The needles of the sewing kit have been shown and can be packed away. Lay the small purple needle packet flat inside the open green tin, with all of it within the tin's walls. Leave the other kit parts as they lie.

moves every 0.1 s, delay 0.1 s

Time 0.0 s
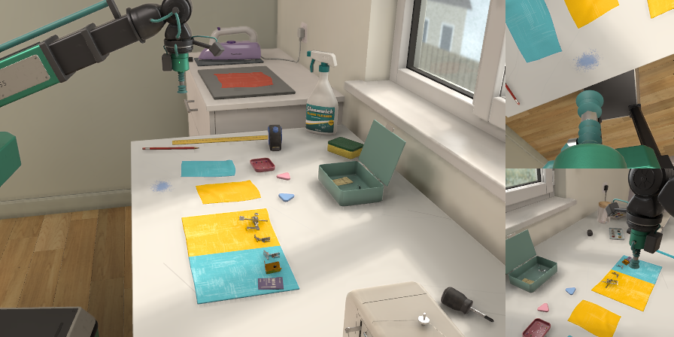C523 R456580557500600500502500400040e433541556

hold
R503502493
R509506482
R515511470
R520514461
R522516456
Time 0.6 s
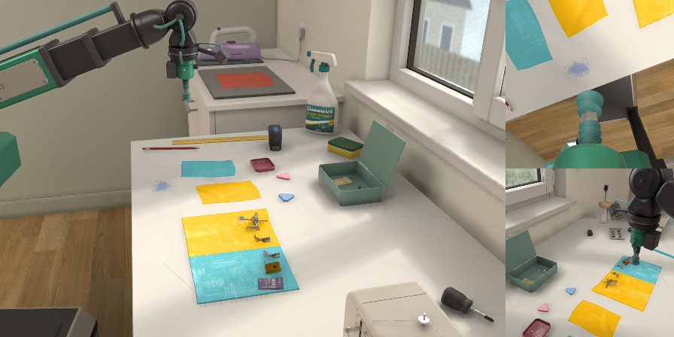C523 R461584548500600500502500400040e436543549

R523517454
R523517454
R523517455
R523518455
R523518455
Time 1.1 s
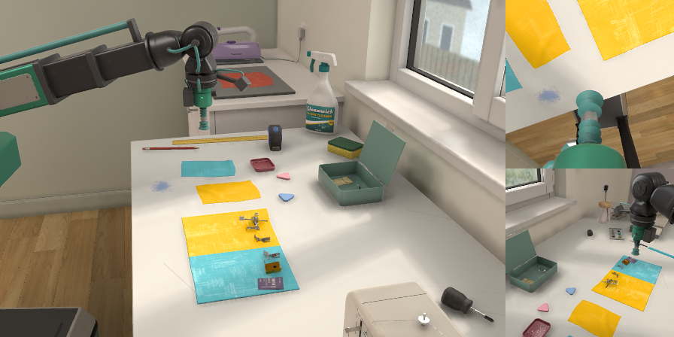C523 R473593523500600500502500400040e448550528

R523518455
R522518455
R522518456
R522519456
R522520456
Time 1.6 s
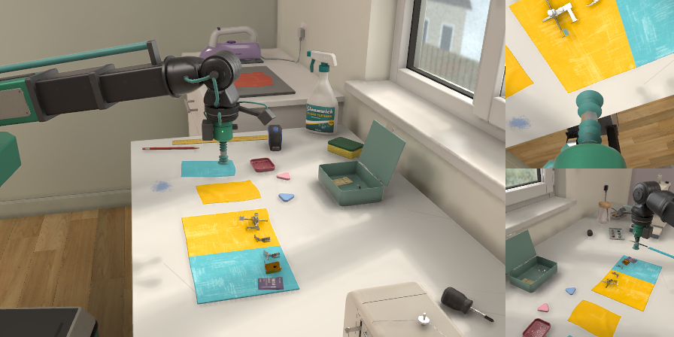C523 R485603498500600500502500400040e460559507

R522520457
R522521456
R522523456
R521523458
R521525459
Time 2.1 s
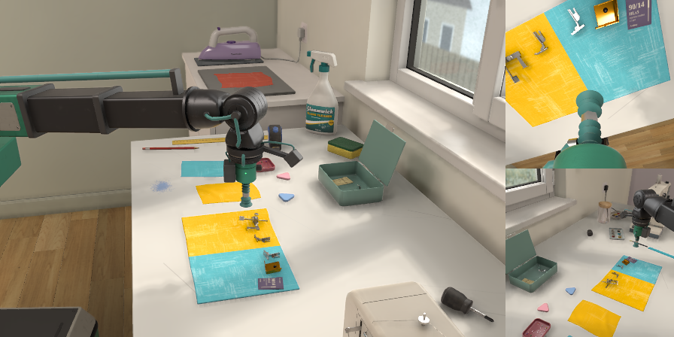C523 R496615474500600500502500400040e472568485

R519525462
R516524468
R512520476
R508515485
R504509492
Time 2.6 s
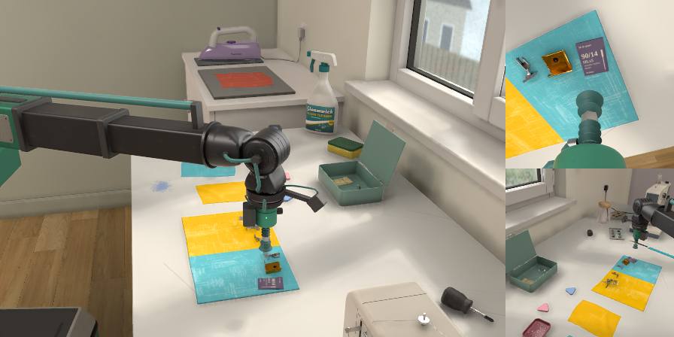C523 R505627457500600500502500400040e482579468

hold
hold
R500502501
R502512501
R504524501
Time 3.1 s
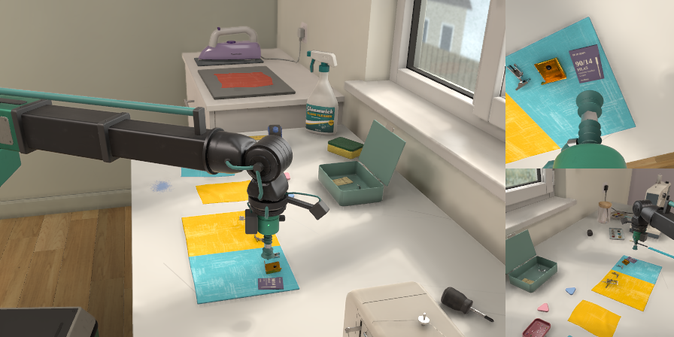C523 R505630456500600500502500400040e483582466

R504530500
R502528500
R500521500
R500513500500500500460
R500508500
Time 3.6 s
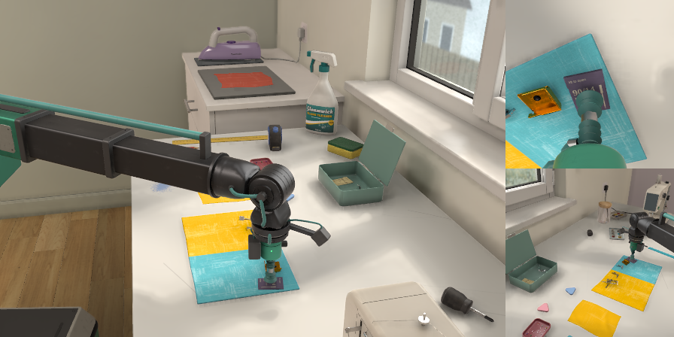C523 R506643456500600500502500400040e484594466

R500506500
R500503500
hold
hold
hold
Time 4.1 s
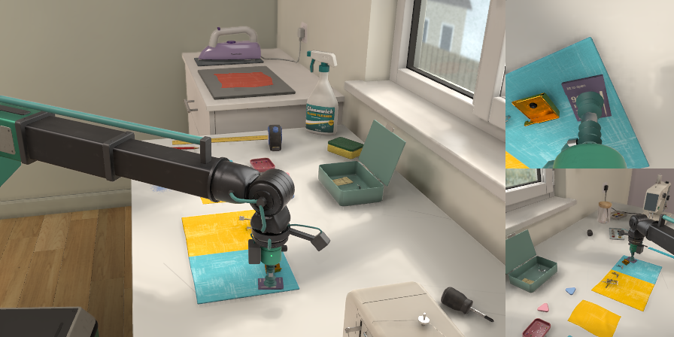C523 R507645456500600500502500400000e484596466

hold
R500497500
R500493500
R500487500
R500482500
R500477500
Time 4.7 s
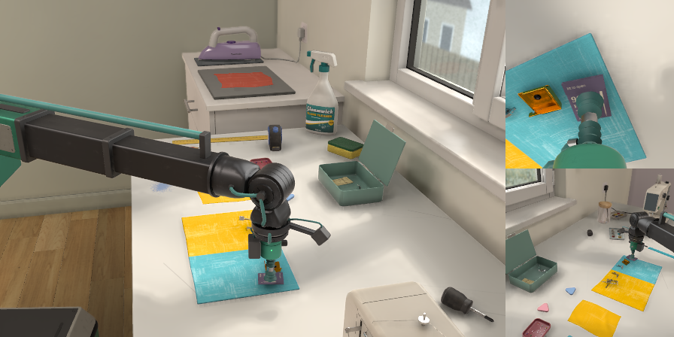C523 R507641456500600500502500400000e484593466

R500477500
R500486500
R500495500
hold
hold
R505492510500499500500
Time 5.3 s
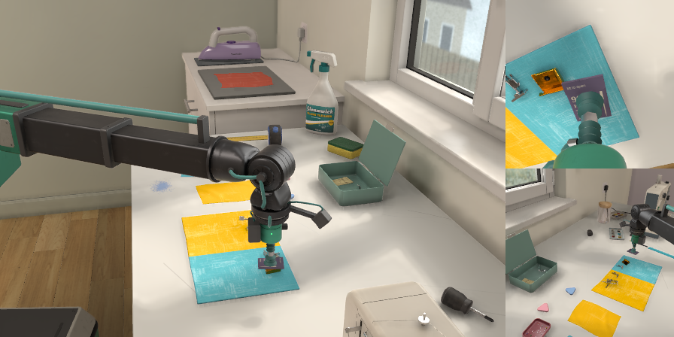C523 R506634456500600500502500400000e484586466

R510484521500498500500
R516481533500497500500
R520483542500496500500
R523485547500495500500
R523487549500495500500
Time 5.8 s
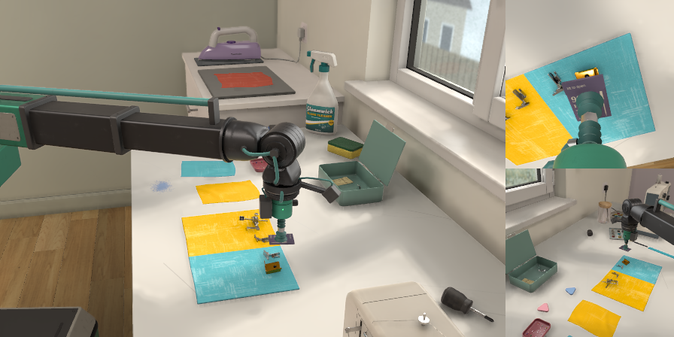C523 R513626469500600500506500400000e490579478

R523491550500496500500
R523493550501496500500
R524494550501496500500
R525495550500496500500
R525497550500496500500
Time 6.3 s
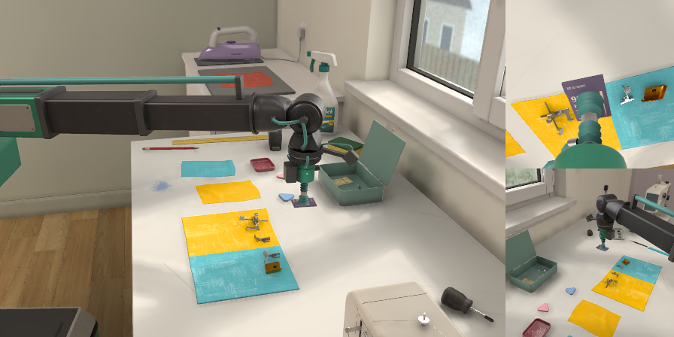C523 R526621495500600500514500401000e502575501

R524498548500495500500
R524498549500495500500
R524499550500496500500
R525499549501496500500
R526500549501495500500
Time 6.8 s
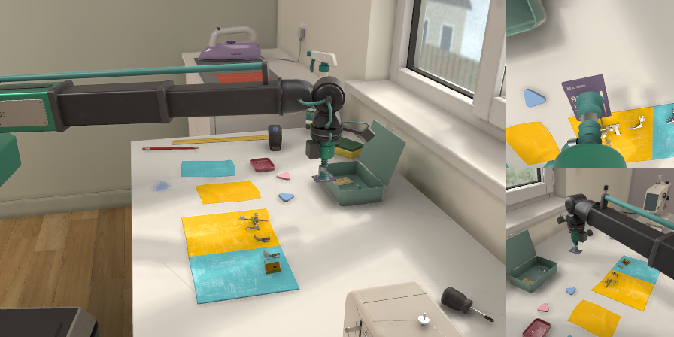C523 R538620519500600499522500402000e515574525

R526501547500496500500
R527502548500496500500
R525502543500496500500
R521502536500497500500
R516501526501498499500
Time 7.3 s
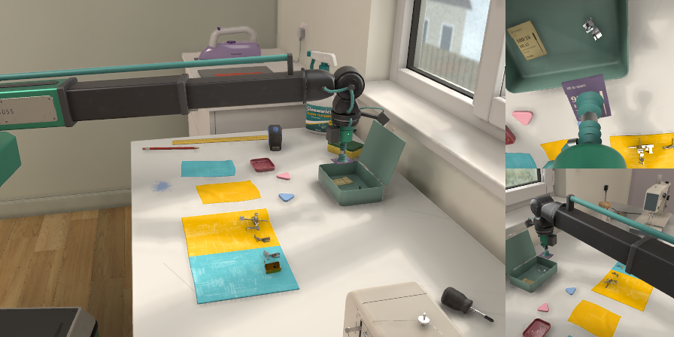C523 R554621547500600500530500405000e529574547

R511501517501498499500
R505501507500499500500
R501500502
hold
hold
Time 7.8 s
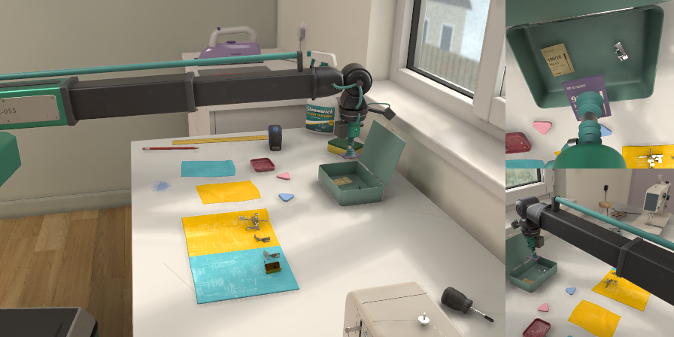C523 R559621555500600500533500405000e534574554

R500512499
R501525498
R501534498
R500536499
R500534500
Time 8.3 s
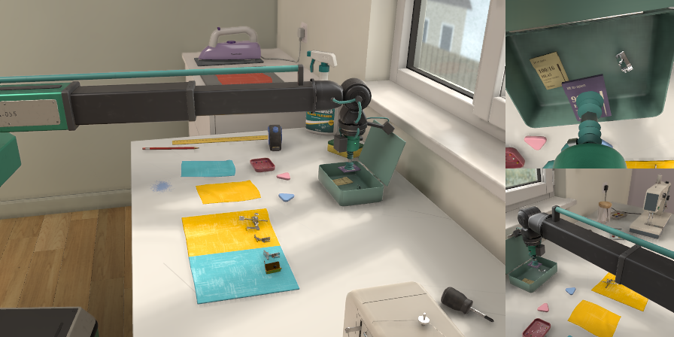C523 R559632555500600500533500405000e534582554

R500526500
R500519500
R500513500
R500509500
R500506500
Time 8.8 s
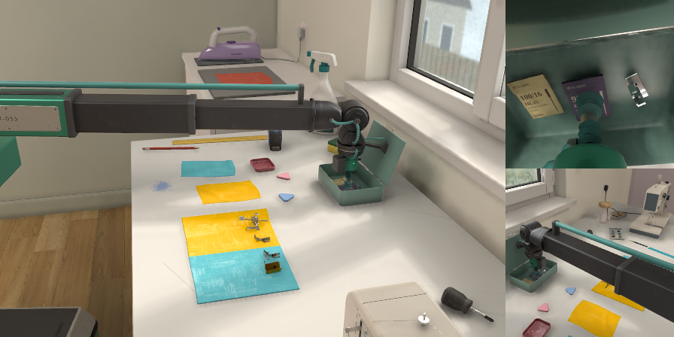C523 R559644555500600500533500405000e534594554

R500503500
hold
hold
R500501500500500500530
hold
hold
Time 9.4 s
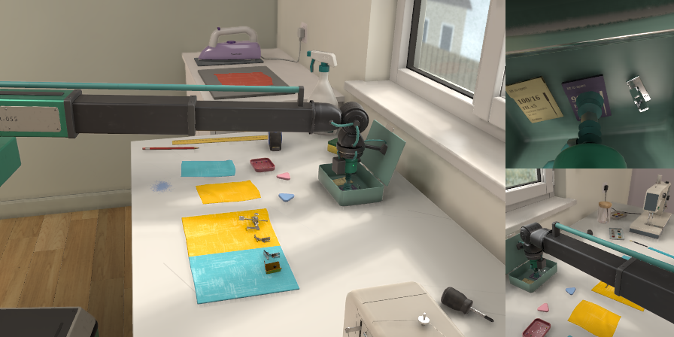C523 R559645555500600500533500405000e534596554

hold
hold
hold
R500499500
R500496500
R500487500
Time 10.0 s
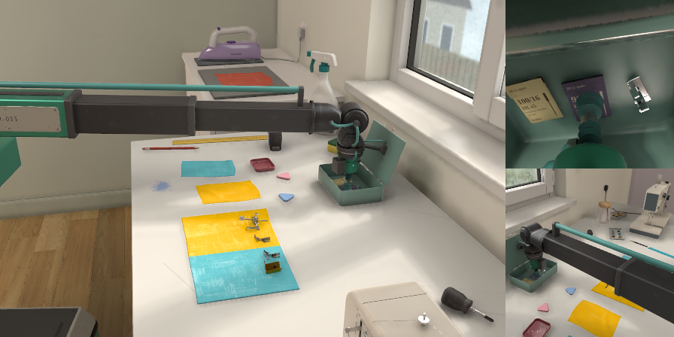C523 R559645555500600500533500405040e534596554

R500475500
R498464500
R494456499
R491457497
R488462496
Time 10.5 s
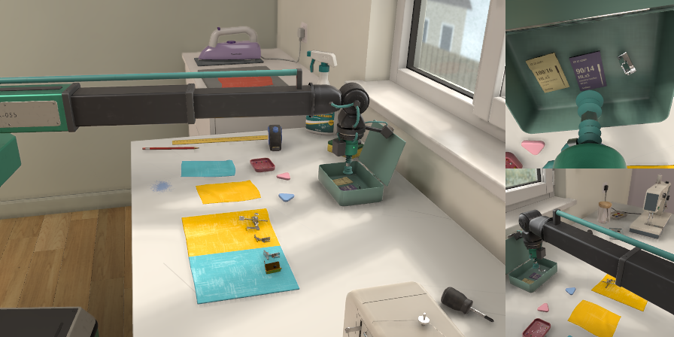C523 R558630555500600500533500405040e533582554

R490475498
R495488499
hold
hold
hold
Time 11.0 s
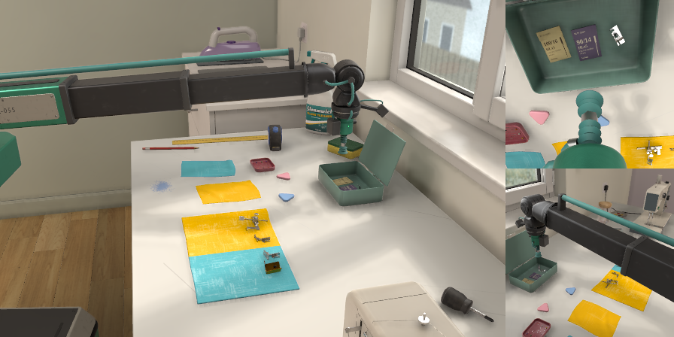C523 R555619553500600500533500405040e529572553

hold
hold
hold
hold
hold
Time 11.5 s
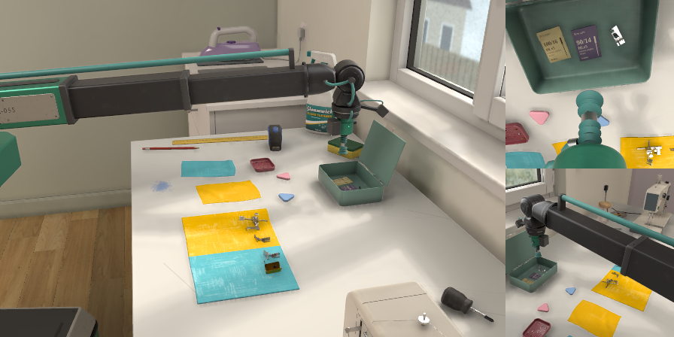C523 R555619553500600500533500405040e530572553

hold
hold
hold
hold
hold
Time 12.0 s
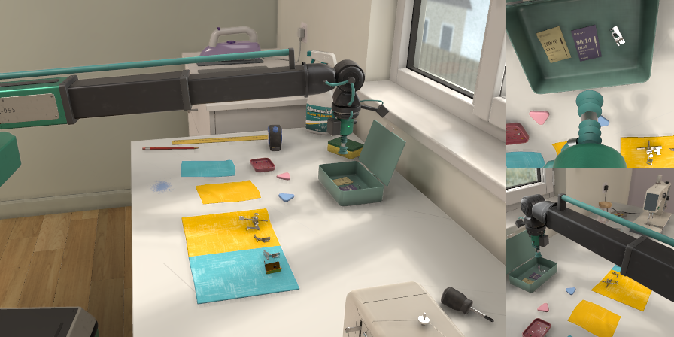C523 R555619553500600500533500405040e530572553

done
